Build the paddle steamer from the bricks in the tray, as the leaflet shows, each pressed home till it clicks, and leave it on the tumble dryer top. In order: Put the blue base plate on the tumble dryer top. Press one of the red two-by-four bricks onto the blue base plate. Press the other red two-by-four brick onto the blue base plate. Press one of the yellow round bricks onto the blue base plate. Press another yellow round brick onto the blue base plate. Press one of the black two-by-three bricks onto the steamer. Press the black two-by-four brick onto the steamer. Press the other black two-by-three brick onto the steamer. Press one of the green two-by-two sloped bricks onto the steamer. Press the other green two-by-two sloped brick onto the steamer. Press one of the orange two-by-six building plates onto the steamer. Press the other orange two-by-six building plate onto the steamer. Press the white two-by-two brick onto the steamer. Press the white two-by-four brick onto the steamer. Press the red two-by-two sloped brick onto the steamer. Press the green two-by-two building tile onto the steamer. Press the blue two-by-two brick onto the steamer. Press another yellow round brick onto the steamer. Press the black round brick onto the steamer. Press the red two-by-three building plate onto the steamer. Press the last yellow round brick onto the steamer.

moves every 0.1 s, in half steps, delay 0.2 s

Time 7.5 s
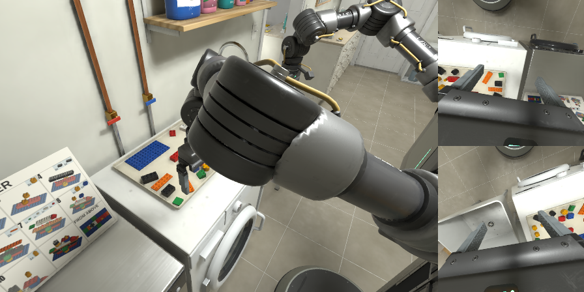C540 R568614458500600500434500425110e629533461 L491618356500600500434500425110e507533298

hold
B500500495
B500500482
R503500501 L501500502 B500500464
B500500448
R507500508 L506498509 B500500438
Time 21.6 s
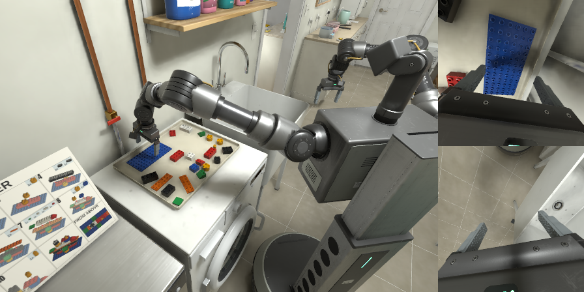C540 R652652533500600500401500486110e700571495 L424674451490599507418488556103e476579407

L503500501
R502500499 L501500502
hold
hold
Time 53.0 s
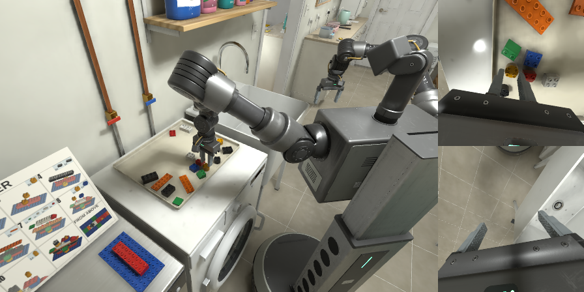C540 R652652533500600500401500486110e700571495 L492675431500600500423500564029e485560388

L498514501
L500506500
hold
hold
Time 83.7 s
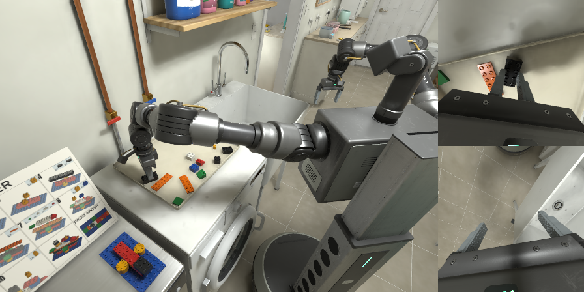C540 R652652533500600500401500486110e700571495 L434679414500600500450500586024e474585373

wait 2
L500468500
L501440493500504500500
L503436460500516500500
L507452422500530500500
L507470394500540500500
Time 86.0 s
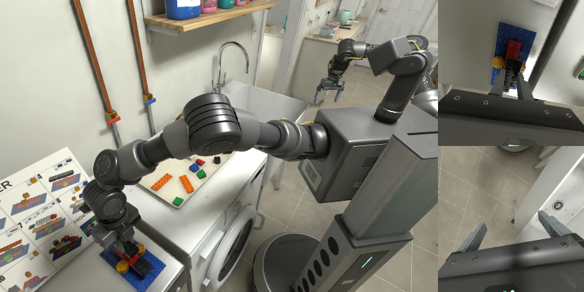C540 R652652533500600500401500486110e700571495 L438665332501600500556500583024e497566343

hold
hold
hold
hold
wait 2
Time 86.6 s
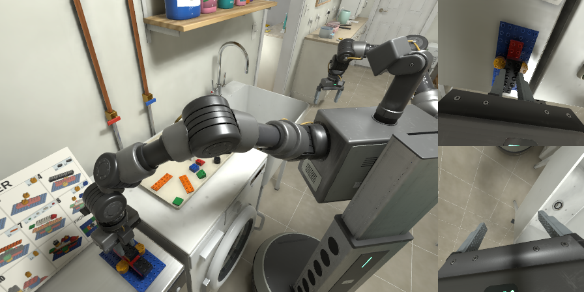C540 R652652533500600500401500486110e700571495 L438666331500600500557500582024e497567343

L502502499
L503506501
L503514501
L502520499
L502522499
L502518499501500502500
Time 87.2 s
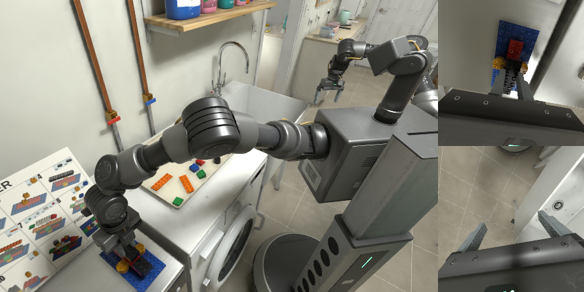C540 R652652533500600500401500486110e700571495 L438668331501600500556500583024e497567343

L502514499
L501510497
L502508499
L500510500
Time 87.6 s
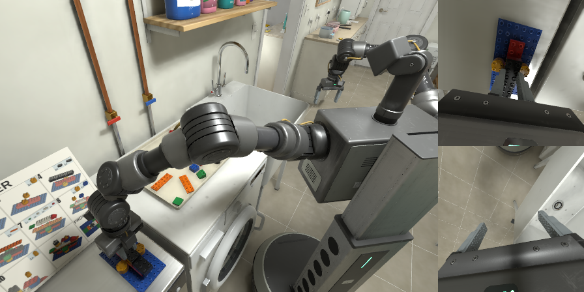C540 R652652533500600500401500486110e700571495 L438671331500600500556500583024e496570341

L500514500
L500520500
L500528500
L500534500
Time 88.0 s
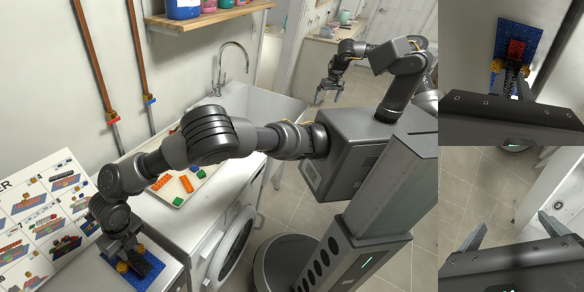C540 R652652533500600500401500486110e700571495 L438673331499600500556500583024e496571341

hold
hold
L501514502
L501502502501500497510
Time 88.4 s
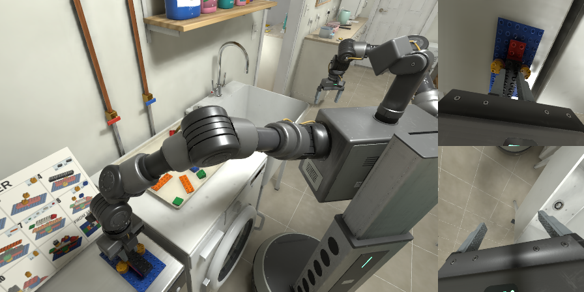C540 R653652533499600500401499486110e700571495 L438673331499600500556501583024e495572341

L501500502501500497508
L502500499499500498500
L502496499
L503490501
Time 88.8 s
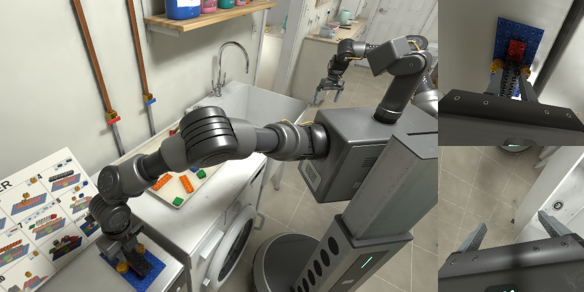C540 R652652533500600500401500486110e700571495 L438674331500600500556500583034e496571341

L501464502
L504440509500498500500
L518450551500490500500e524462506
L537478597500484500500
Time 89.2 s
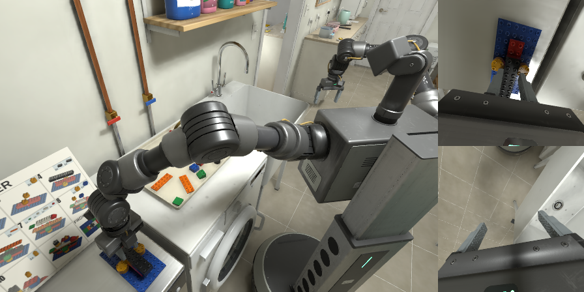C540 R652652533500600500401500486110e700571495 L438669331500600500556500583032e496569342

L546498620500482500500
L548506625500480500500
L550510624502478499500
L553508621502478499500
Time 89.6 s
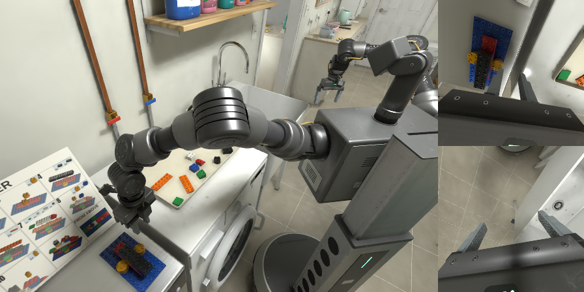C540 R652652533500600500401500486110e700571495 L446664351499600499547501588032e501562343

L556508622502480499500
L558508619499480498500
L562508622501480497500
L561508620502478499500
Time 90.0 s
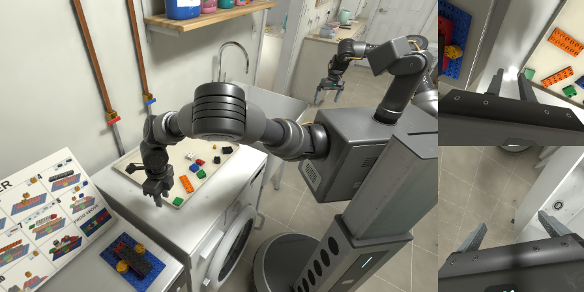C540 R652652533500600500401500486110e700571495 L457666377499600500533500595032e501560345

L564508617502478499500
L568508615500478500500
L570508614500480500500
L570508614502480499500
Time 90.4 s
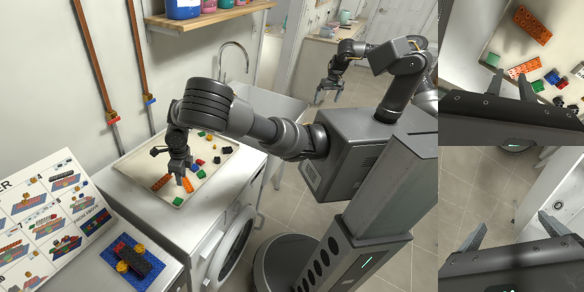C540 R652652533500600500401500486110e700571495 L471668402500600500517500598032e494561354

L574508615502478499500
L574508608502478499500
L574508604502480499500
L573506600502480499500
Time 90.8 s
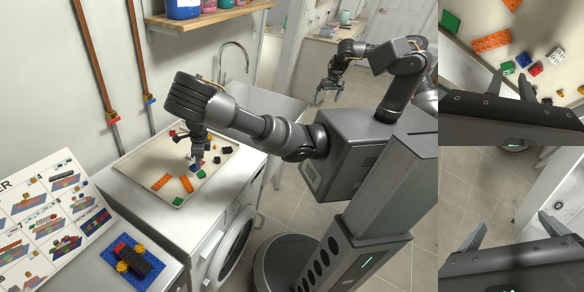C540 R652652533500600500401500486110e700571495 L486669425499600499502501600032e484566371

L574506599502480499500e500490629
L574506598502482499500
L569506586501484497500
L560506573501486497500
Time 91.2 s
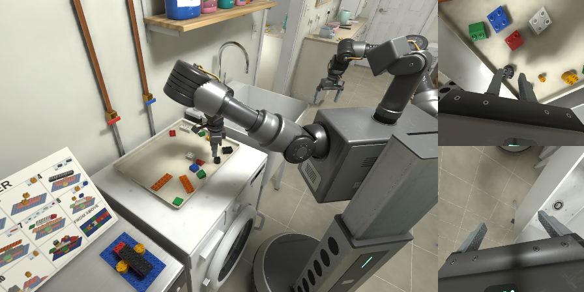C540 R652652533500600500401500486110e700571495 L502671446499600500488500599032e480568396

L542512552502490499500
L525518531502494499500
L510514515
L502506506
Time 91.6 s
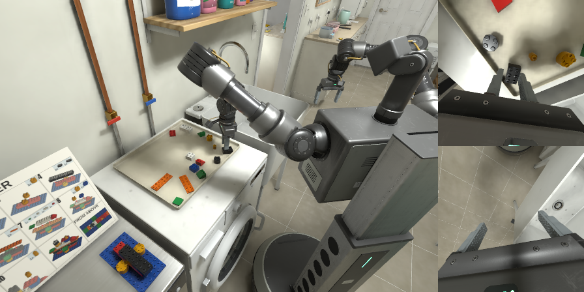C540 R652652533500600500401500486110e700571495 L513674459499600499479501598032e487564418

hold
L500500500
hold
hold
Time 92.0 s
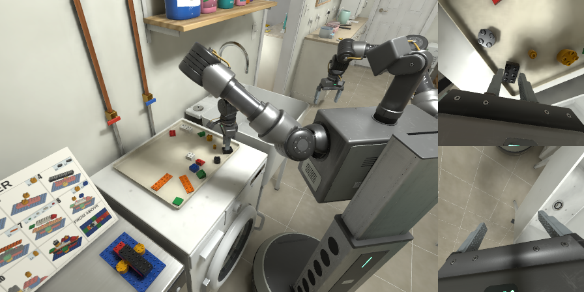C540 R652652533500600500401500486110e700571495 L514675460500600500478500598032e487564422

L500510500
L500518500
L500518500
L501514502
hold
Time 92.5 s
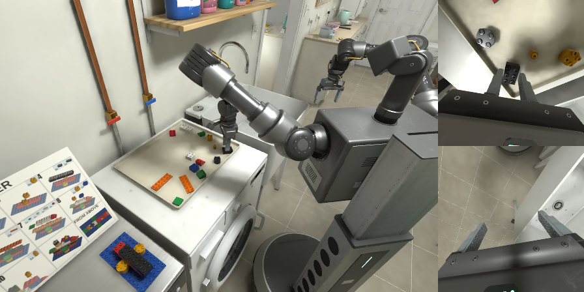C540 R652652533500600500401500486110e700571495 L514677460500600500478500598032e487566423

hold
hold
L500500500500500500467
hold
